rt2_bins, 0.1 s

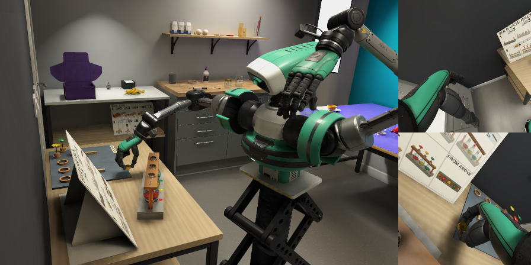R 449 -430 65, -1 -1 -100, 96 -27 -1, 19, tips 15 30 124, 23 64 125, 7 64 125, -10 42 56, -22 42 51. L 373 307 484, 0 -1 -100, -100 0 0, 96, tips 15 12 123, 21 -106 124, 4 -106 125, -13 -107 122, -28 -104 102. Base. Camera 1002 724 656, -60 -74 -32, -79 61 5

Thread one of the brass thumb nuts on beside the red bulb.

0 128 128 128 128 128 128 244 128 128 128 128 128 128 128 128 128 128 128 128 128 128 128 128 128 128 128 128 128 0 128 128 128 128 128 128 128 128 128 128 128 128 128 128 128 128 128 128
